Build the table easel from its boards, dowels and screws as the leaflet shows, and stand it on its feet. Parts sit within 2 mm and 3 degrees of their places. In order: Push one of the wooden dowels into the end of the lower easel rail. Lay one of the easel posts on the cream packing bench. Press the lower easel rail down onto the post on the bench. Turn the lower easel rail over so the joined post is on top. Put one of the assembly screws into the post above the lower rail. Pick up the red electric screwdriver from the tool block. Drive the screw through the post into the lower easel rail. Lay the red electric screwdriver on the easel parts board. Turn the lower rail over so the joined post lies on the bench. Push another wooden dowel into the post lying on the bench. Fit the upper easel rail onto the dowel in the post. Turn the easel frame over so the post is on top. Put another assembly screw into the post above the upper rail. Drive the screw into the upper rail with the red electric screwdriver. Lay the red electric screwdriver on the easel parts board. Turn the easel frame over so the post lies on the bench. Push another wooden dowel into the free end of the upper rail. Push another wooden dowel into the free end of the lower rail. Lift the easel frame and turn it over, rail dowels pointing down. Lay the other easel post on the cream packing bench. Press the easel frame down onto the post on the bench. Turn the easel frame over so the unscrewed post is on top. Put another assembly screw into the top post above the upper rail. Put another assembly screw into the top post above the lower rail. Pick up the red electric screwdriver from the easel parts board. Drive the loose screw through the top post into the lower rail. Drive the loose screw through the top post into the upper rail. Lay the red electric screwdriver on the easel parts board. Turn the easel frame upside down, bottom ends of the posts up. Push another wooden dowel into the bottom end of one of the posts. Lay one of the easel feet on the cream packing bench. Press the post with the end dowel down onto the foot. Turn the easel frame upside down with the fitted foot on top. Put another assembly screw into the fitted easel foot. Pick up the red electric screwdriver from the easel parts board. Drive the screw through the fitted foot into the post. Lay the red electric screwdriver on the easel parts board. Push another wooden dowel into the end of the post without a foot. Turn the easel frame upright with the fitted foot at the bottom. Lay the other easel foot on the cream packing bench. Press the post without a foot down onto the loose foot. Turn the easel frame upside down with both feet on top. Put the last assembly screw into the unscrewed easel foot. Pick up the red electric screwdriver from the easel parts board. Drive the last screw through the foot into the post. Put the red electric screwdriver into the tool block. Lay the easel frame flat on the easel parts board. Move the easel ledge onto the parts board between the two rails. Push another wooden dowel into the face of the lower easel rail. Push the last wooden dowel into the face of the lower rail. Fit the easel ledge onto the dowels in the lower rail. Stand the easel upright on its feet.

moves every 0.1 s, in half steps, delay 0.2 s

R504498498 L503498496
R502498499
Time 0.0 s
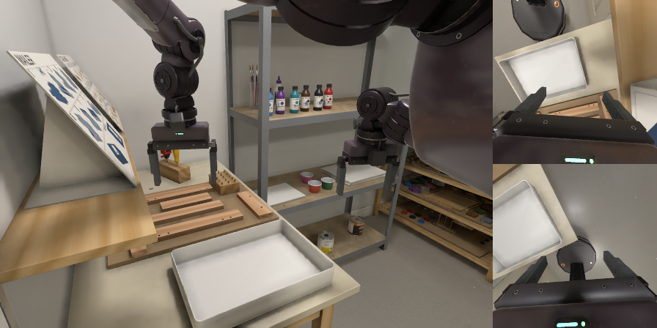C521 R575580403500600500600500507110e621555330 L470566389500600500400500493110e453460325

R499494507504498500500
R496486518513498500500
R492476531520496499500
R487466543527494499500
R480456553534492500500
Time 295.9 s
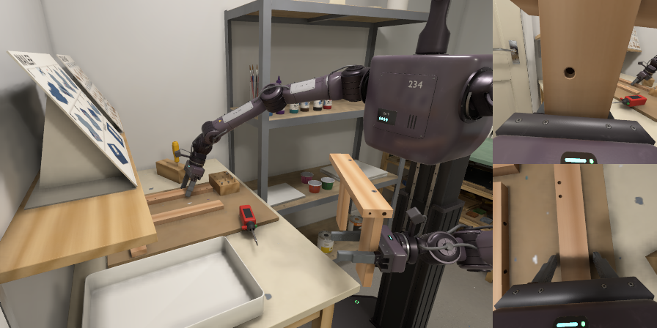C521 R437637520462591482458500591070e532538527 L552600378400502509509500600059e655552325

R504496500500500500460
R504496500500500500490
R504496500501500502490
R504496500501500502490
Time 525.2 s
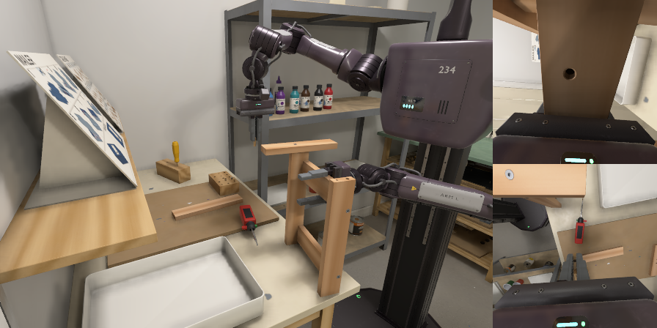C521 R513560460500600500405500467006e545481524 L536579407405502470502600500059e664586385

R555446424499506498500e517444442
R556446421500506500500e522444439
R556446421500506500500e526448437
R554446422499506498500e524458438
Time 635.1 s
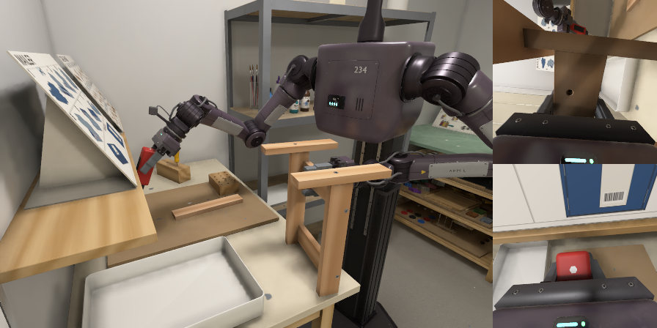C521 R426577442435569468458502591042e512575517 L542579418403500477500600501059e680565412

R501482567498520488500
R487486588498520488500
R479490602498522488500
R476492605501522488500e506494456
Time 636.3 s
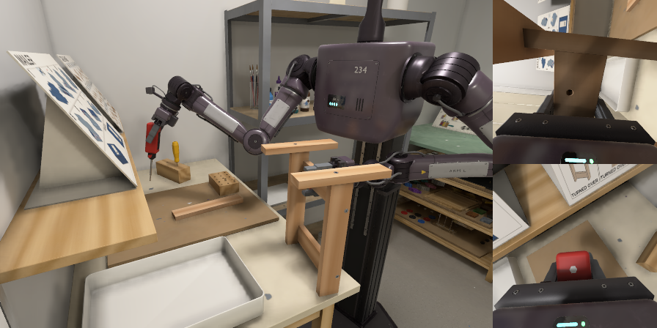C521 R415571499447584492504511599042e510571495 L542579418403500477500600501059e680565412

R477486607502522495500
R478486609502524495500
R477486607502524495500
R478488604503522494500e471464578
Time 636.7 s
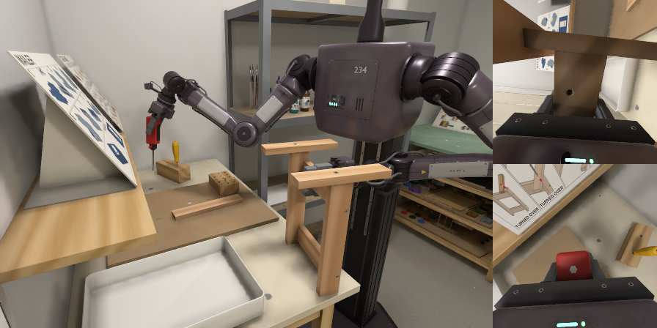C521 R409569523452588501521510597042e502567508 L542579418403500477500600501059e680565412

R478488604503522494500
R479488606503522496500
R485494605503522496500
R490502602503522496500
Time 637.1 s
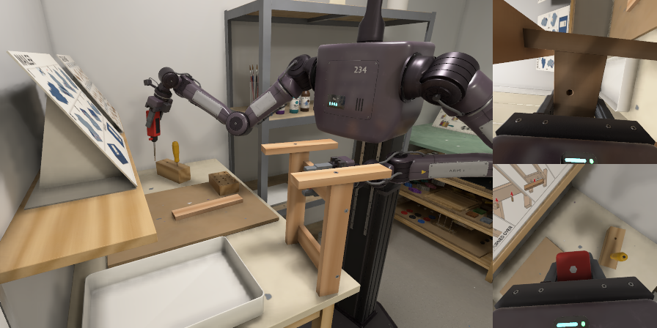C521 R402568546457590511538507592042e497558525 L542579418403500477500600501059e680564412

R496512599503524496500
R503520596504524498500
R512532588505522497500
R518540577505518497500
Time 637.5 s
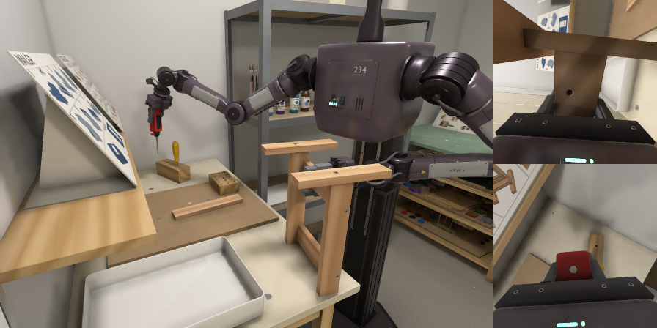C521 R399570568463591519554504584042e498551539 L542579418403500477500600501059e680564412

R516542557504514498500
R513536538502510499500
R509526518
R505512504
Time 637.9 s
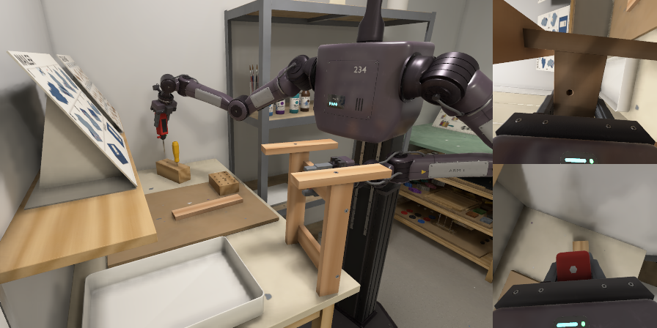C521 R401580583468591526564501577042e501551546 L542579419403500477500600501059e680564412

R504504498
hold
hold
R504494500
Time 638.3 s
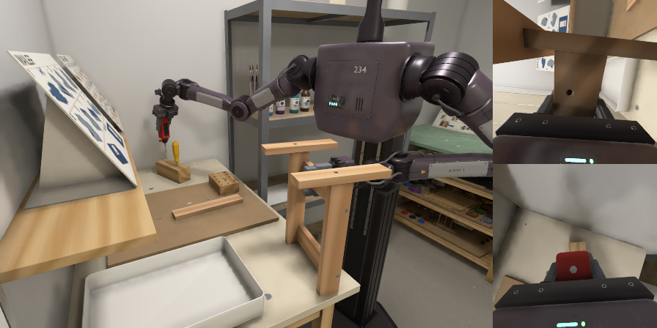C521 R402583585468591526565500576042e502551547 L542579419403500477500600501059e680565412

hold
R503496501
R504500503
R503504505
R502508508
R502510508
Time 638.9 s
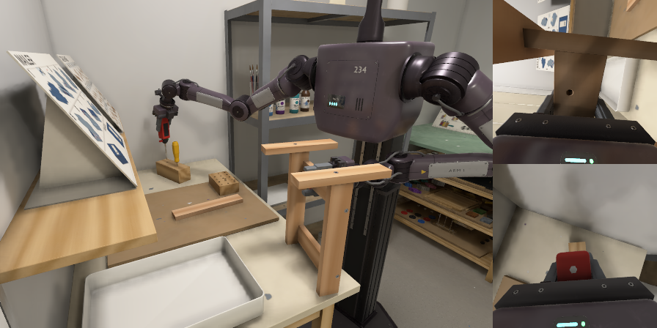C521 R402584585468591526565500576042e502551547 L542579419403500477500600501059e680565412

R504514507
R504518503
R504524500
R504532498
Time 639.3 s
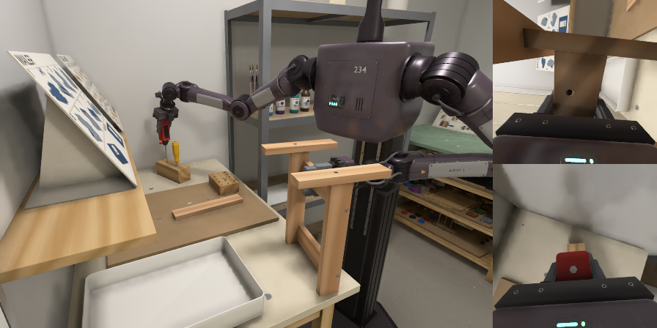C521 R401588587468591526565500576042e502551548 L542579419403500477500600501059e680565412

R504540500
R504542500
R504540500
R504528498
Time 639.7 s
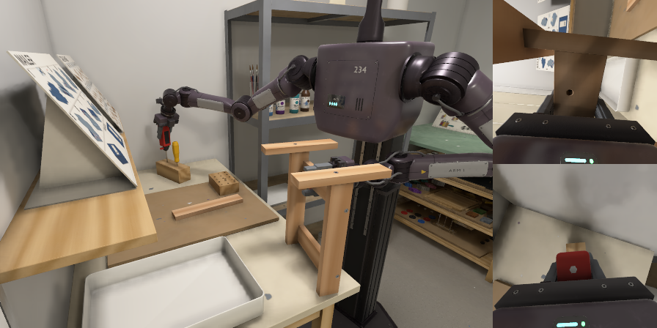C521 R401597587468591526565500576042e503553548 L542579419403500477500600501059e680565412

R504520498
R504508498
R504502500
R504498500
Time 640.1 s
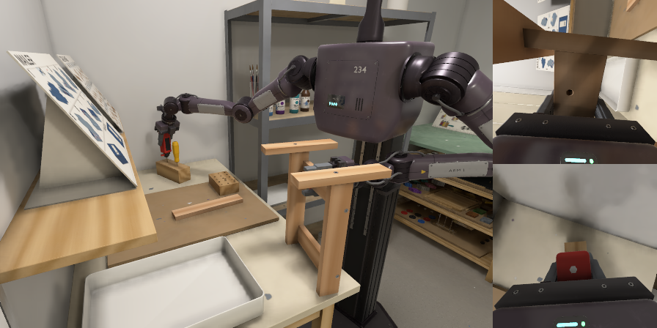C521 R401604587468591526565500576042e504553548 L542579419403500477500600501059e680565412

hold
hold
R504496498501500502528
hold
hold
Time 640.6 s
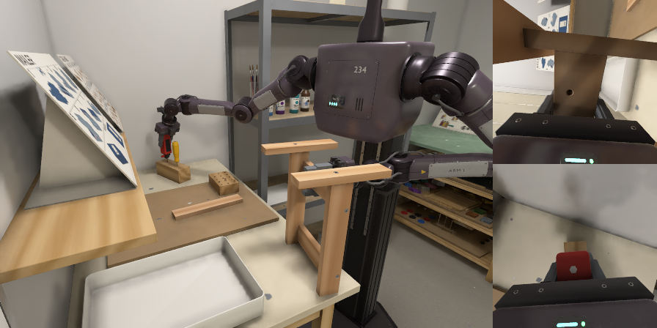C521 R401604587468591527565500576042e504554548 L542579419403500477500600501059e680565412

hold
hold
hold
hold
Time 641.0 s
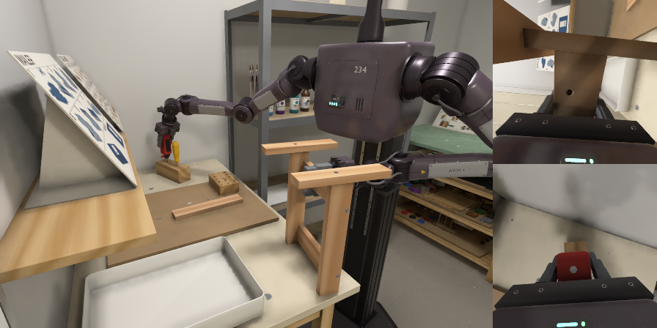C521 R401604587468591527565501576068e504554548 L542579419403500477500600501059e680565412

hold
R504494500e496492505
R508488498
R512476493
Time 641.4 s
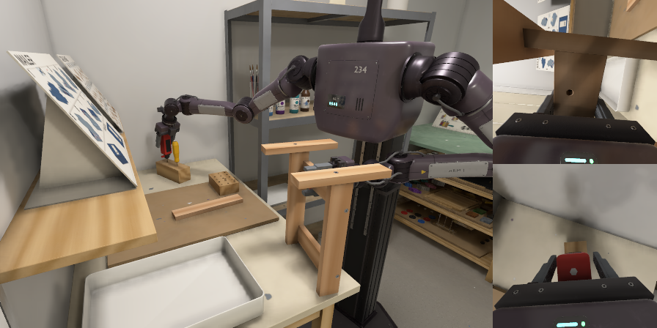C521 R401604587468591527565501576070e504553548 L542579419403500477500600501059e680565412

R516462487
R518450484
R522442482
R523438479
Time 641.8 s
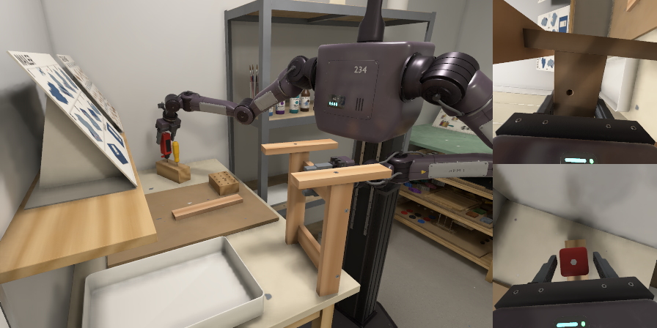C521 R404596585467591527565501576070e506556548 L542579419403500477500600501059e680565412

R522442473500498500500
R518452457500492500496
R510466438498486501500
R505482418499482503500
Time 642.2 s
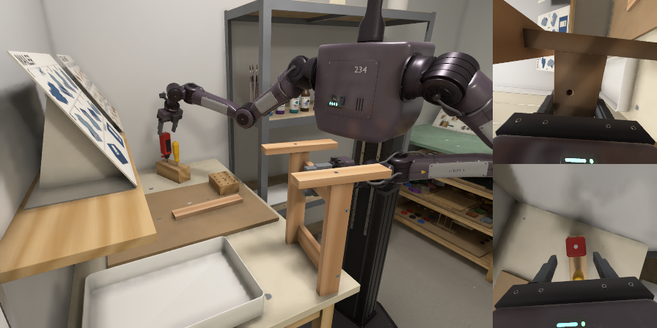C521 R408584578466590526563501578070e506560543 L542579419403500477500600501059e680565412

R499494403498476505500
R496500394498472505500
R495500392498472505500
R497502391498472505500
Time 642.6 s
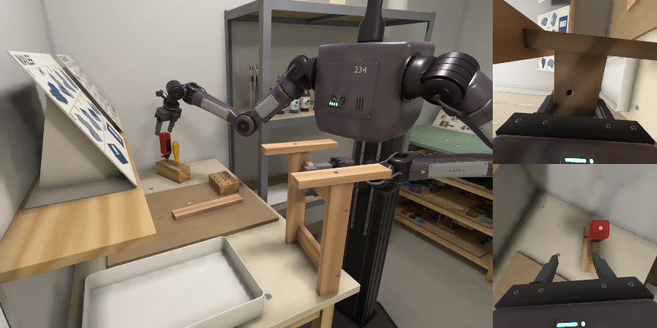C521 R408582558460589519548503588066e507567532 L542579419403500477500600501059e680565412

R497502391498472505500
R498502393498472505500
R496500394498474505500
R495500392499474507500e503506471
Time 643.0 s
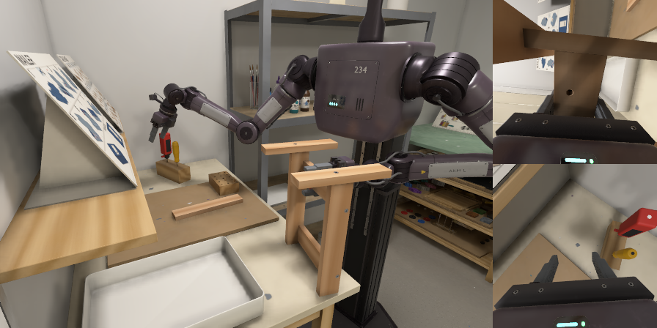C521 R407583534453588509528506596066e508571521 L542579419403500477500600501059e680565412

R497500391500472509500
R498502393501474511500
R498502393501474511500
R496500394502474512500
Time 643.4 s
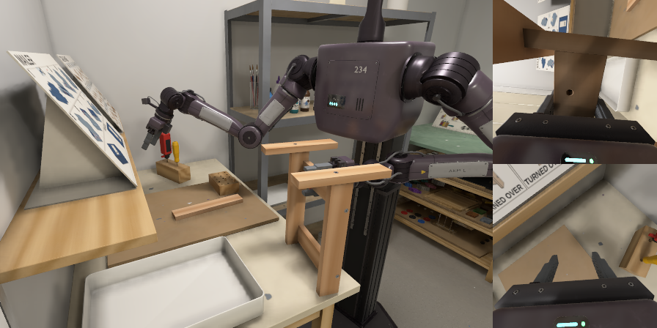C521 R406584510447585499508506599066e510573516 L542579419403500477500600501059e680565412

R496500394502474512500
R498500393502474512500
R497498391502474512500
R497498400502476512500
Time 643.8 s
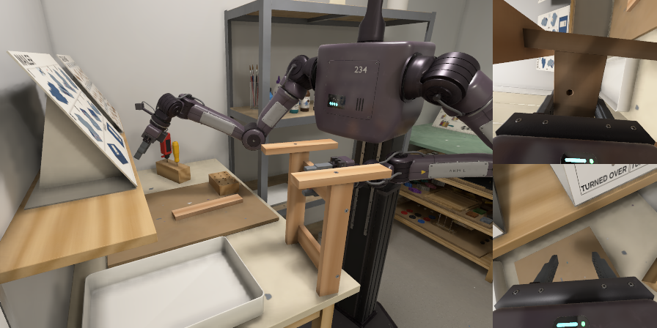C521 R405584486440580490488504599066e511574517 L542579419403500477500600501059e680565412

R497498413502478512500
R499500433502482508500
R500498457501490506500
R501498477499494503500
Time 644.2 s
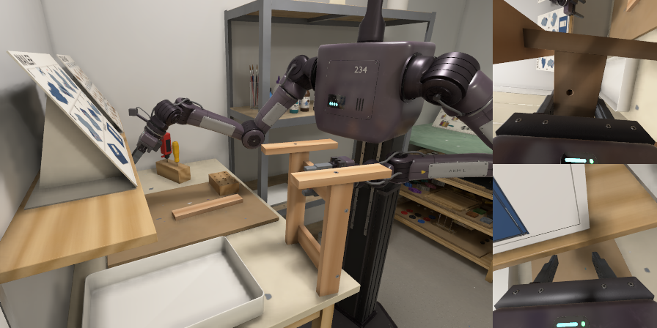C521 R404585466437575481472500596066e509572518 L542579419403500477500600501059e680565412

hold
hold
hold
hold
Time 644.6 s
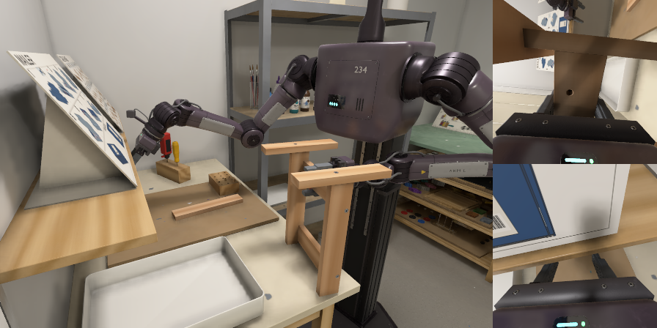C521 R404585463437575479469500595066e509572518 L542579419403500477500600501059e680565412

hold
L501498502
L498498501 B499502500
L495498503 B498503500
R504496500 L494498505 B497505500
L492498506 B497506500
L490498507 B497507500
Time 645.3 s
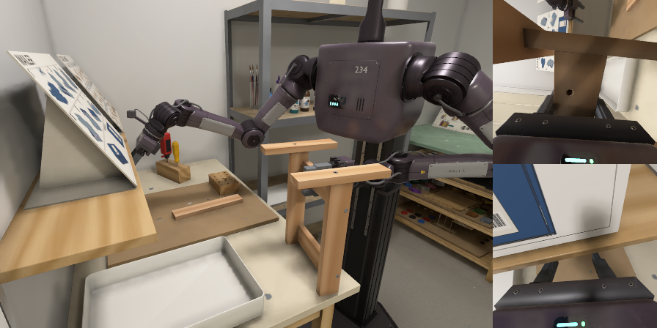C521 R405585463437575479469500595066e510572517 L541579418403500477500600501059e681566413

L486498507 B496507500
L481498508 B495509500
L482498509 B494510499
L483498511 B494511499
